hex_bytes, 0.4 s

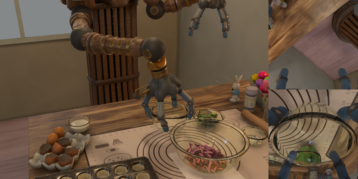R 125 531 993, 24 97 11, 32 -19 93, 130, tips 0 -77 178, 75 0 179, 0 73 179, -73 0 179. L 359 290 1400, 0 100 0, -91 0 -41, 195, tips 0 110 179, 110 0 179, 0 -110 179, -110 0 179. Camera 614, -1 39 92, 100 3 0

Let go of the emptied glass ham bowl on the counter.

8207DB9337EB7EE80C68D80072B82B92C8068537FA9218536DB801853800800800800800800000800800800800800800800800800800800800
